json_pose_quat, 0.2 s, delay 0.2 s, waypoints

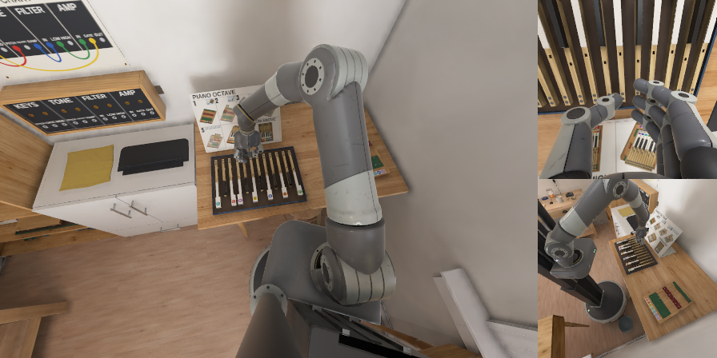R 490 401 100, -2 6 -100, -32 95 7, 16, tips 0 -20 176, 30 18 178, 0 19 178, -30 19 178. Base. Camera 0 173 918, 43 11 -90, 25 -97 0
{"arm": {"position": [0.490, 0.401, 0.100], "rotation": [0.007, 0.161, -0.986, -0.033], "gripper": 0.016, "thumb": [0.000, -0.020, 0.176], "index": [0.030, 0.018, 0.178], "middle": [0.000, 0.019, 0.178], "ring": [-0.030, 0.019, 0.178]}, "base": [0.000, 0.000, 0.000]}

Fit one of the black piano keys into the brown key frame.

{"arm": {"position": [0.479, 0.426, 0.079], "rotation": [0.003, 0.196, -0.980, -0.028], "index": [0.030, 0.018, 0.177]}}
